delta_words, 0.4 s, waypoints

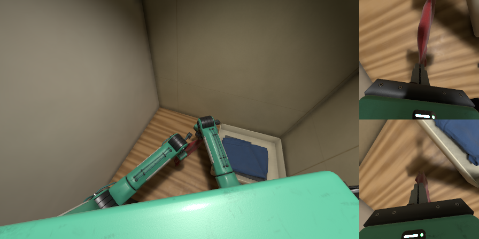R 134 763 451, -1 98 18, 59 15 -79, 2. L -11 765 337, -1 98 18, 59 15 -79, 2. Base. Head -9 52. Camera 905, 0 79 62, 100 0 0

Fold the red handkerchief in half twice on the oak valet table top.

R left 15 down 25 away 19 tipnear 1 close 2 L left 15 down 25 away 20 tipaway 0 close 2 B500500501 E501501
